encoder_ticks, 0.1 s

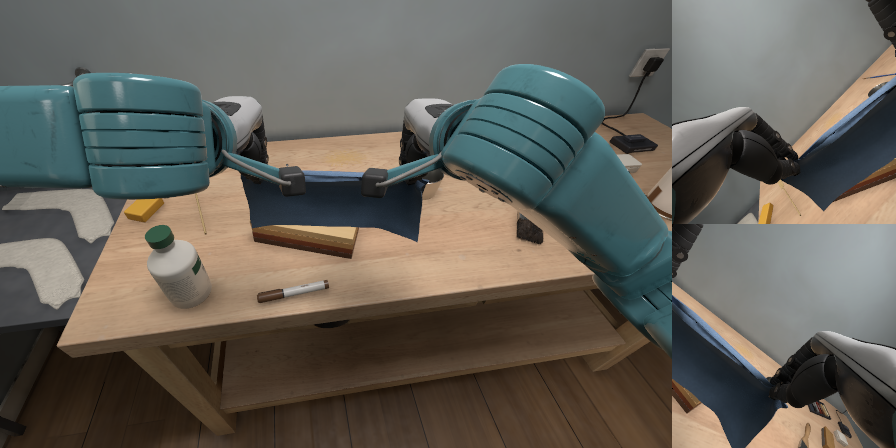R joints 68 23 -49 130 19 -114 59, 487 -98 281, 38 0 -92, 92 0 38, 0, tips 14 35 125, 21 47 124, 5 46 125. L joints 104 36 -86 131 41 -96 90, 487 104 284, 39 1 -92, -92 0 -39, 0, tips 16 -34 125, 22 -48 125, 4 -46 125. Torso joints 347. Base. Head 0 45. Camera 136 0 526, 71 0 -71, 0 -100 0
2824,2306,1486,3532,2262,756,2716,0,14,35,125,21,47,124,5,46,125,3227,2462,1073,3538,2514,955,3074,0,16,-34,125,22,-48,125,4,-46,125,347,0,0,2048,2048,2558

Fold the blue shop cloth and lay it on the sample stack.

2838,2277,1475,3494,2252,745,2722,0,19,69,109,18,28,115,5,36,119,3221,2492,1076,3520,2516,1005,3034,0,19,-68,110,18,-27,114,5,-36,120,347,0,0,2048,2048,2558
